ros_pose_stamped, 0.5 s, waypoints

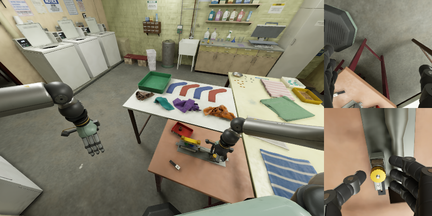R 381 -411 933, 0 0 -100, 85 -53 0, 36, tips 0 -28 145, 23 25 146, 0 26 146, -23 25 146. L 497 283 1133, 1 0 -100, 97 26 1, 126, tips 0 76 145, 23 -74 147, 0 -74 147, -23 -74 147. Base. Camera 137 -14 1655, 72 -12 -69, -16 -99 0
right_pose: {position: {x: 0.3814, y: -0.4114, z: 0.9329}, orientation: {x: -0.874, y: -0.487, z: 0.000, w: 0.002}}
right_gripper: {position: 0.0364}
right_thumb: {thumb_x: 0.0000, thumb_y: -0.0278, thumb_z: 0.1448}
right_index: {index_x: 0.0230, index_y: 0.0252, index_z: 0.1461}
right_middle: {middle_x: 0.0000, middle_y: 0.0263, middle_z: 0.1465}
right_ring: {ring_x: -0.0230, ring_y: 0.0254, ring_z: 0.1465}
left_pose: {position: {x: 0.4968, y: 0.2829, z: 1.1328}, orientation: {x: 0.610, y: 0.793, z: 0.001, w: 0.005}}
left_gripper: {position: 0.1261}
left_thumb: {thumb_x: 0.0000, thumb_y: 0.0757, thumb_z: 0.1449}
left_index: {index_x: 0.0230, index_y: -0.0741, index_z: 0.1465}
left_middle: {middle_x: 0.0000, middle_y: -0.0741, middle_z: 0.1465}
left_ring: {ring_x: -0.0230, ring_y: -0.0741, ring_z: 0.1465}
base: {forward: 0.0000, left: 0.0000, turn_left: 0.000}

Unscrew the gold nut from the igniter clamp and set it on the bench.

right_pose: {position: {x: 0.3818, y: -0.4114, z: 0.9331}, orientation: {x: -0.874, y: -0.487, z: 0.000, w: 0.002}}
right_gripper: {position: 0.0200}
right_thumb: {thumb_x: 0.0000, thumb_y: -0.0191, thumb_z: 0.1448}
right_index: {index_x: 0.0230, index_y: 0.0175, index_z: 0.1461}
right_middle: {middle_x: 0.0000, middle_y: 0.0176, middle_z: 0.1465}
right_ring: {ring_x: -0.0230, ring_y: 0.0168, ring_z: 0.1465}
left_pose: {position: {x: 0.4971, y: 0.2831, z: 1.1326}, orientation: {x: 0.610, y: 0.793, z: 0.001, w: 0.005}}
